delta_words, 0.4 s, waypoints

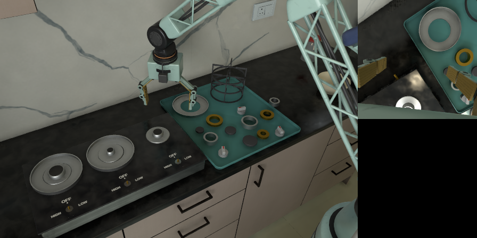R -49 778 1003, 2 99 11, 98 0 -18, 176. Camera 1737, 0 65 76, 100 1 0

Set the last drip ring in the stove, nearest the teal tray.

R right 85 down 31 away 103 tipaway 1
